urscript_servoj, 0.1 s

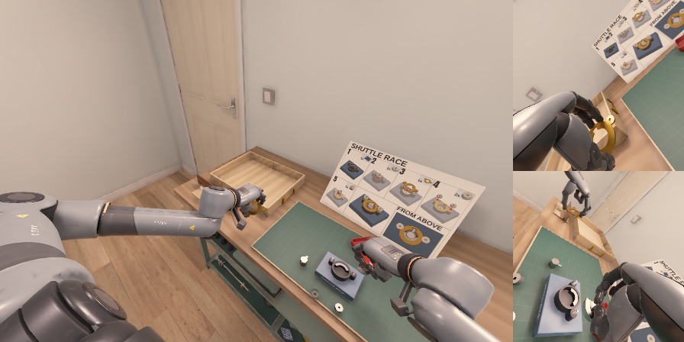R joints 30 58 -52 125 34 -47 24, 530 -71 917, 21 5 -98, 65 74 18, 0, tips 17 37 107, 24 53 109, 6 45 64, -14 43 56. L joints 9 86 -40 123 4 -33 73, 557 304 927, 34 6 -94, -92 21 -32, 51, tips 17 -12 124, 27 -80 125, 6 -80 125, -14 -43 57. Torso joints 667. Camera 127 44 1439, 71 41 -57, 50 -87 0
servoj([0.5304, 1.0158, -0.9065, 2.1895, 0.5969, -0.8267, 0.4192]) # right
rq_move(255) # right
set_thumb([0.017, 0.037, 0.107]) # right
set_index([0.024, 0.053, 0.109]) # right
set_middle([0.006, 0.045, 0.064]) # right
set_ring([-0.014, 0.043, 0.056]) # right
servoj([0.1573, 1.5018, -0.7037, 2.1411, 0.0690, -0.5760, 1.2813]) # left
rq_move(118) # left
set_thumb([0.017, -0.012, 0.124]) # left
set_index([0.027, -0.080, 0.125]) # left
set_middle([0.006, -0.080, 0.125]) # left
set_ring([-0.014, -0.043, 0.057]) # left
set_torso([0.667])

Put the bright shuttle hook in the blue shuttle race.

servoj([0.5054, 0.9095, -0.9013, 2.1767, 0.4571, -0.9631, 0.5994]) # right
set_thumb([0.018, 0.040, 0.105]) # right
set_index([0.025, 0.049, 0.107]) # right
set_ring([-0.013, 0.043, 0.056]) # right
rq_move(158) # left
set_thumb([0.017, -0.024, 0.123]) # left
set_index([0.026, -0.075, 0.125]) # left
set_middle([0.006, -0.074, 0.123]) # left
set_ring([-0.013, -0.043, 0.057]) # left
